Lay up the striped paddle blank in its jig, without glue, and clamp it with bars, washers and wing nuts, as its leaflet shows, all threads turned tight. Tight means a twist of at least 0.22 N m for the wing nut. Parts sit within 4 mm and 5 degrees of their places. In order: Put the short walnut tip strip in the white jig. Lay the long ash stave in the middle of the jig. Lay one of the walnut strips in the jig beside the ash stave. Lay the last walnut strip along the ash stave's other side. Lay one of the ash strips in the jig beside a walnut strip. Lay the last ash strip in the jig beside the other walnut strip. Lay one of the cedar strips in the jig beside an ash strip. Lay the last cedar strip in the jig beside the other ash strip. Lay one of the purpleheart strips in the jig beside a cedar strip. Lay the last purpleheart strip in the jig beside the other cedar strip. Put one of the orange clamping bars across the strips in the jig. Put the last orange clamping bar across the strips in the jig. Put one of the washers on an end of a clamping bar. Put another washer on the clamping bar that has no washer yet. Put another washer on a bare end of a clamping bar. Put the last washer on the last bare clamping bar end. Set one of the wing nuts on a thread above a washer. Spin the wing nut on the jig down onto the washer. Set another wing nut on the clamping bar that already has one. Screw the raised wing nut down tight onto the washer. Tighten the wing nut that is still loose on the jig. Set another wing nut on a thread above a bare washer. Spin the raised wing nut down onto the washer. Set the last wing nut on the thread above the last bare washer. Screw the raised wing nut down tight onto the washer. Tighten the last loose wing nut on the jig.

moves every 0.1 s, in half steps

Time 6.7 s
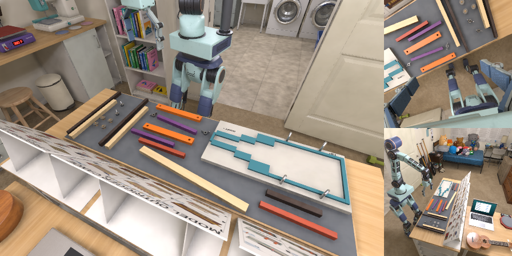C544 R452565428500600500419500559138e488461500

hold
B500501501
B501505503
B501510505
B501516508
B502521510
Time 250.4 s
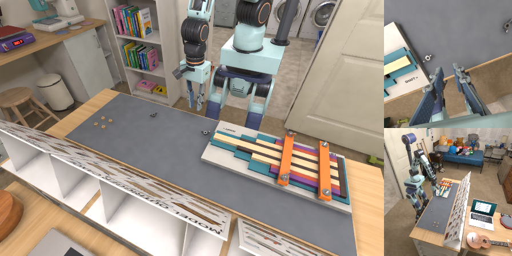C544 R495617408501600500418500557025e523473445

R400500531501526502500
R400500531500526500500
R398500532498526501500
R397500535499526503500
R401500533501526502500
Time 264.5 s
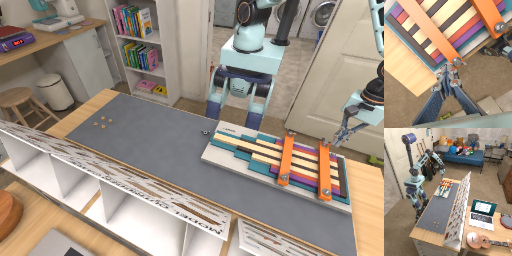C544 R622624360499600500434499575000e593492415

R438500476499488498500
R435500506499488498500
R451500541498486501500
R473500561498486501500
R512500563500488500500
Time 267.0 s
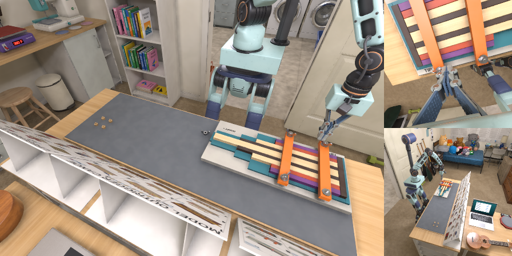C544 R610621366499600500410500543000e581485416

R480490505500496500500
R457484511500492500500
R427486518500478500500
R404492525500460500500
R394498527500446500500
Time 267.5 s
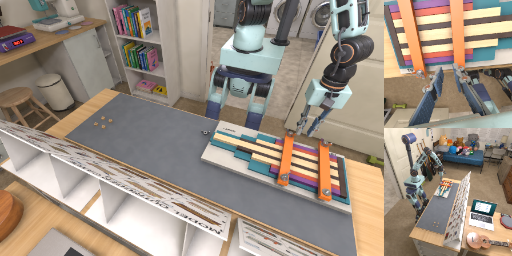C544 R592618370500600499402500521025e571480420

R392500528500438500500
R392500528501436502500
R390500529501434502500
R390500529501434502500
R392500528501434502500
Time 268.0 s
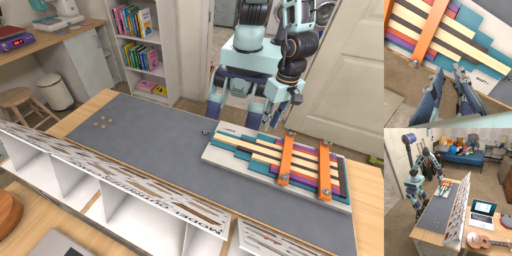C544 R563618378500600499408499462025e551475425

R392500528503434501500
R392500528501434502500
R392500528501434502500
R392500528501434502500
R390502529501436502500
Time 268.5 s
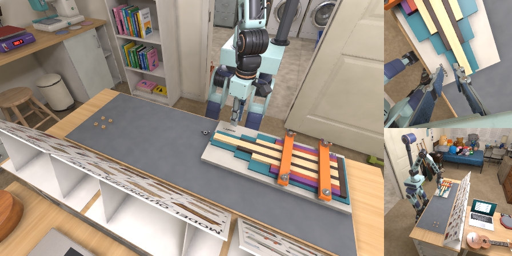C544 R534618386500600500447500415025e531475434

R392506528500440500500
R395516527501444502500
R402528526501448502500
R429544518501468502500
R455556512501488502500
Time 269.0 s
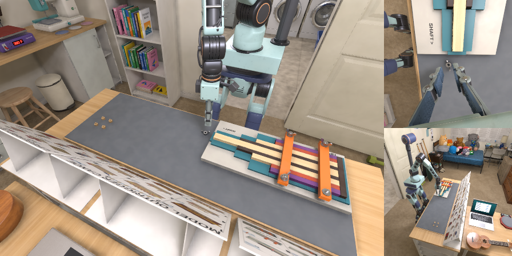C544 R510626393500600500486500401025e513481440

R482546504
R496528502
R500512500
hold
R500500500500500500500
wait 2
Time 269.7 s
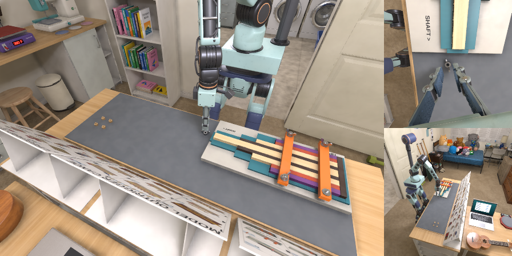C544 R508631393500600500486500401025e510485436

R500518500
R500534500
R502542499
R500540500
R500530500
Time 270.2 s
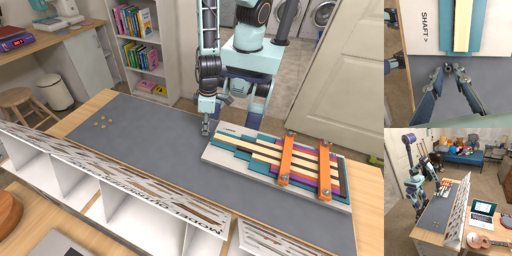C544 R508639393500600501486501401025e509490430

R500518500
R500508500
R500502500
hold
hold
R500500500500500500475
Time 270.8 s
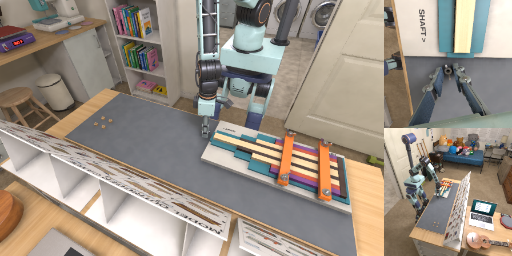C544 R508642393500600500486500401025e509492428

hold
hold
hold
hold
hold
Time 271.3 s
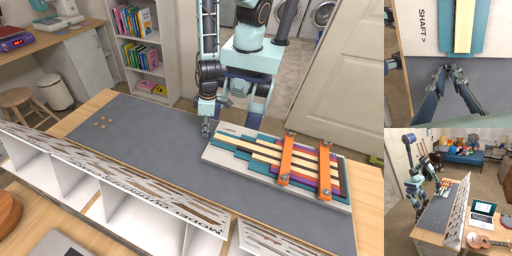C544 R508642393500600500486500401016e509492428

R500486500
R500464500
R506438495
R514414487
R532414474
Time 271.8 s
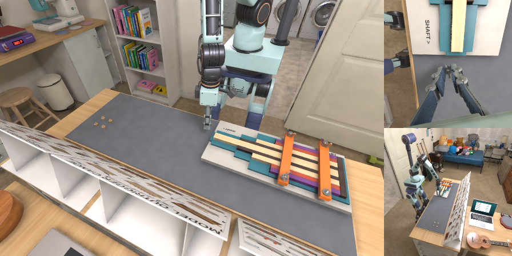C544 R510627391499600500486500401015e512484436

R554432455
R571460438500502500500
R581482432
R584494430499502498500e524516451
R583500428499502498500
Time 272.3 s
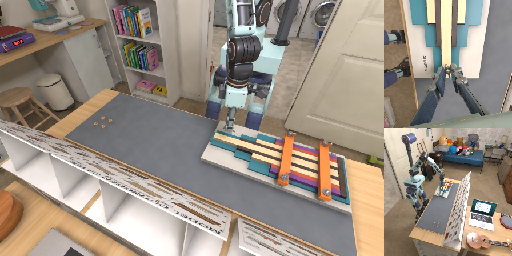C544 R530619374499600500484500401015e521481431

R582502429
R582500429500502500500
R580500430
R582500429
R583500431497502499500
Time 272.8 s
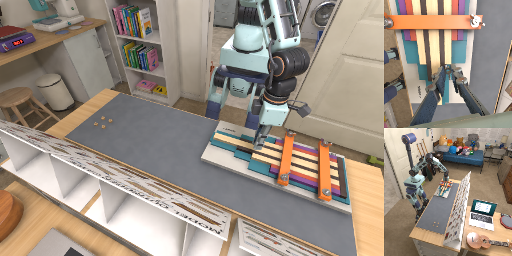C544 R552619355499600501483501401015e530488416

R583500431
R583500431499502498500
R582500429
R582500429498502501500
R582500429
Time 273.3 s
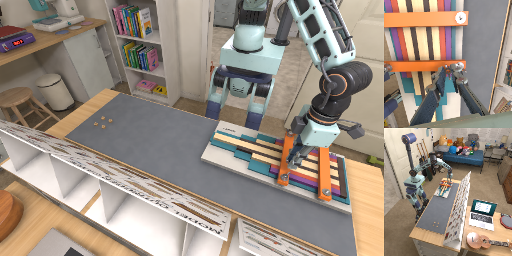C544 R575619336499600501481501402015e543499402

R582500429497502499500
R582502429
R576504436
R563506446
R540512464
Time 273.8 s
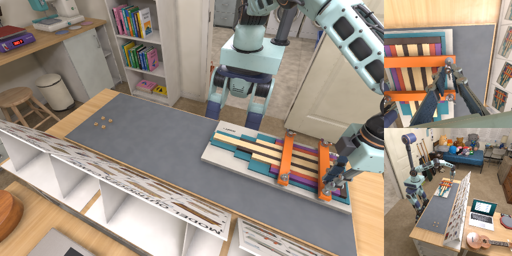C544 R594620319499600501480501402015e558515392

R517518483
R503516497
hold
hold
hold
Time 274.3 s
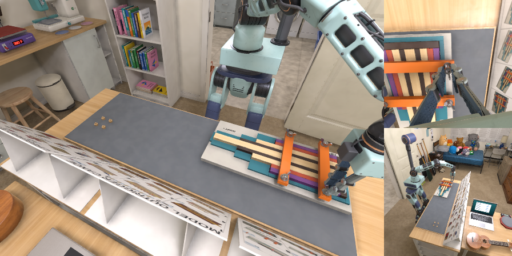C544 R595623318500600500480500402015e560518391

R500504500
R498506501
R498508501
R500506500
R500508500
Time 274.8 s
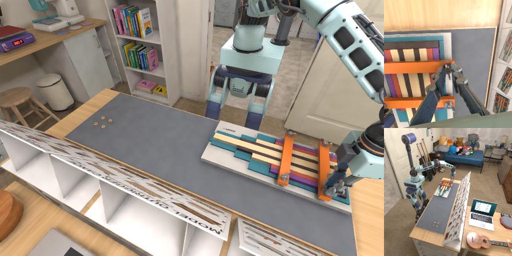C544 R595624318500600500480500402015e560519391

R500508500
R500510500
R500510500
hold
R498502501501508502500
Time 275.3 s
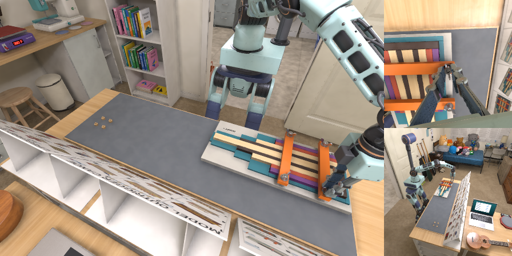C544 R595626318500600500480500402015e561520390

R498502501501546502500
R498502501500586500500e510494502
R498502501500606500500
R498502501500610500500
R500502500500610500500
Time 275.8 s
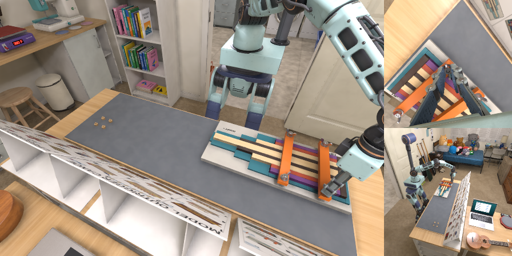C544 R595626318500600500414500449015e564518391

R500502500500604500500
R500502500500564500500
R498502501500524500500
hold
hold
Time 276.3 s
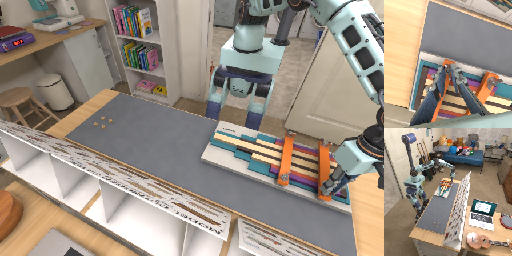C544 R595626318500600500401500487015e567517392

R498502501500498500510
R500502500500498500507
hold
R502500499500500500500
R500496500
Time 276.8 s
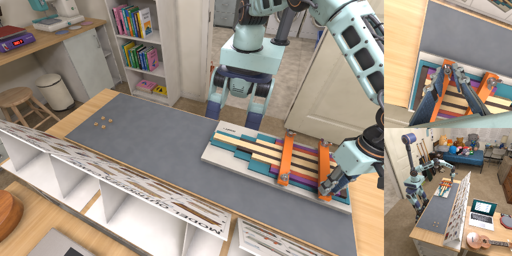C544 R595626318499600500401499486023e567517392

R500486500
R502474499
R502472499
R502478499
R500490500
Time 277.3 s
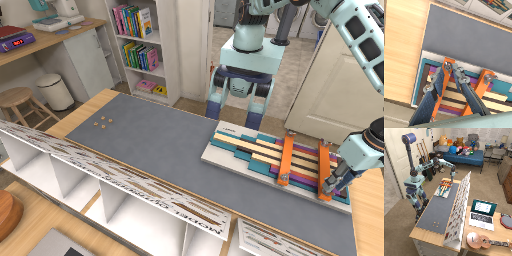C544 R595621318499600500401499486023e567515393

hold
R500500500
hold
R502500499500500500477
R514500502
R528500503
R533502505
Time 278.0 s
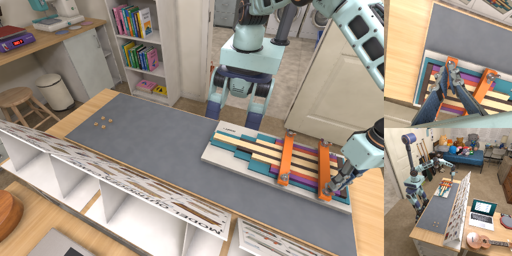C544 R598620318499600500401499486000e569515393

R529506504
R515512504
R503514497
R491512471500492500500
R481506449500482500500
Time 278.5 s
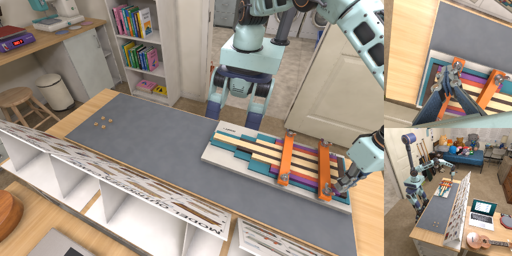C544 R601623316499600500401499484000e572519391

R459506459500478500500
R440502484500478500500
R434500515498478501500
R453500546499478498500
R486498564500478500500
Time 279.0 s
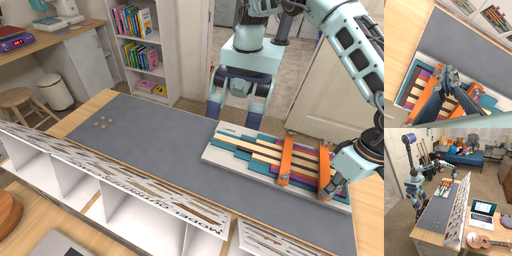C544 R589624315500600500407500464000e563517391

R517498565501478502500e489448523
R551500543501478502500
R566502518502478499500
R562500482502478499500
R543500451500478500500
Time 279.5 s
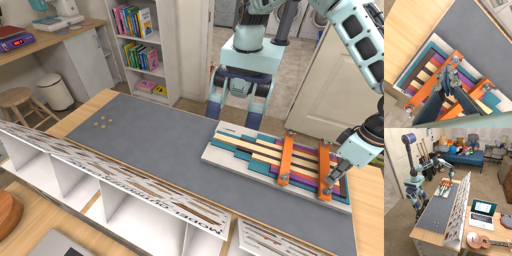C544 R599624323499600500416499446000e566513393

R516500435499476498500
R482502438500478500500
R449502457498478501500
R432500483498478501500
R439500522500478500500
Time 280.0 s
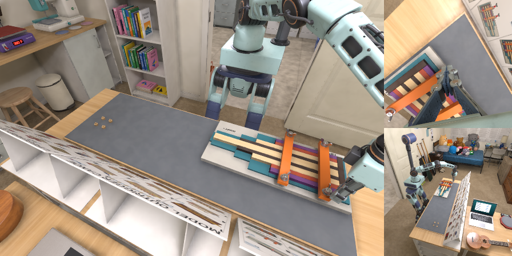C544 R594624311499600500430500429000e565525389

R457500549500478500500
R486500564500478500500
R521498563500478500500
R551500543500478500500
R568500514500478500500
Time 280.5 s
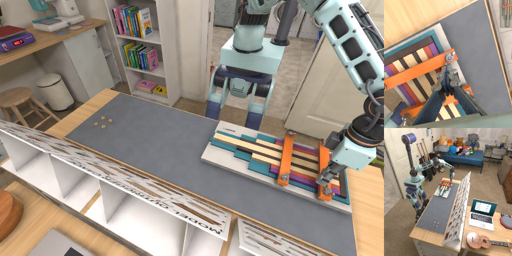C544 R593624325499600499446499416000e560511394

R562500478503478501500
R545500450502478499500
R508502437500478500500
R476502438498478501500
R449500457497478499500
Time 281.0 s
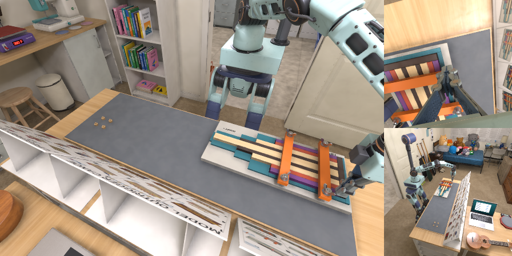C544 R600624313499600500464500407000e567525389

R435502488499478498500
R438500524498478501500
R455500550498478501500
R493498565500478500500
R523498564501478502500e486456517
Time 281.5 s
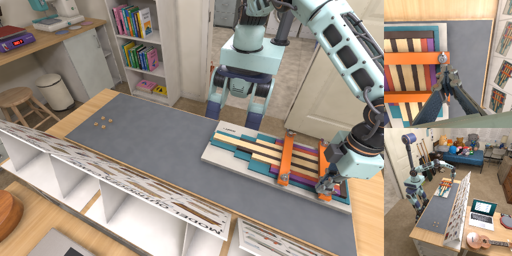C544 R588624320500600499484499401000e556515392

R553500539503478501500
R566502509502478499500
R563502473502478499500
R543502449500478500500
R506500438500478500500
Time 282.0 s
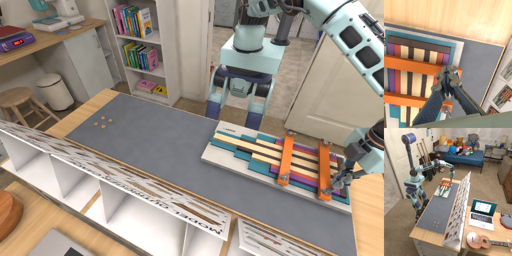C544 R602624320499600500505500400000e562520390

R476500438499478498500
R447502461498478501500
R431502490498478501500
R438500524498478501500
R463500553500478500500
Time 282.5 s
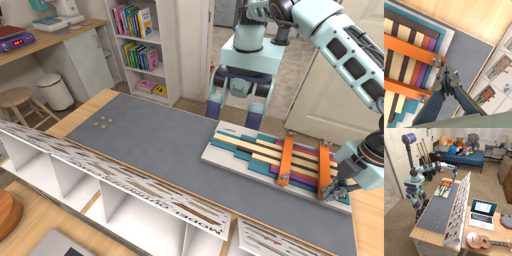C544 R590624313500600500525500403000e557524389

R497498565500478500500
R526498561500478500500
R553500533500478500500
R561502507502480499500
R540500497503486501500
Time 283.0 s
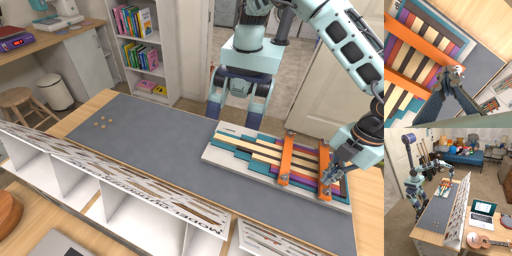C544 R597624324500600499545499410000e555516392

R512494497
R498484501
R495478503
R496484502
R498494501
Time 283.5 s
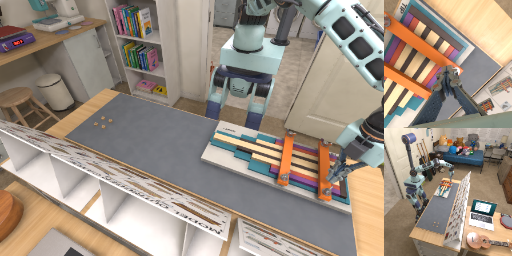C544 R598621324500600499547500412000e556514392

hold
hold
R500500500500500500525
hold
hold
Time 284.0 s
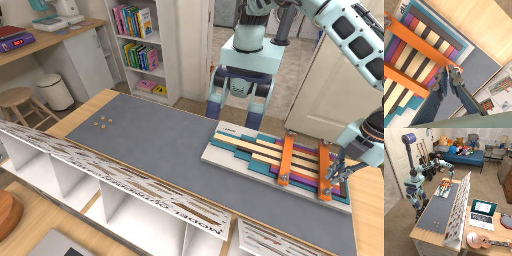C544 R598621324500600499547500412011e556514393

hold
hold
hold
R497500493500496500500
R490500478500490500500
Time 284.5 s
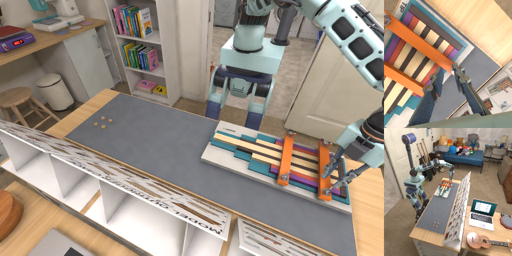C544 R597621323500600500549500413025e556515392

R486502469500488500500
R488506470500488500500
R493514481501490502500
R497524493
R499526498500500500500
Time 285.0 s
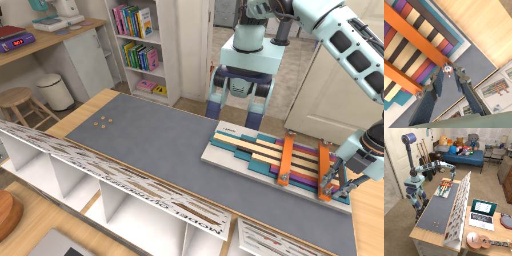C544 R595624318499600500555501417025e557522390

R497522499
R499514498
hold
hold
hold
R500500500500500500475
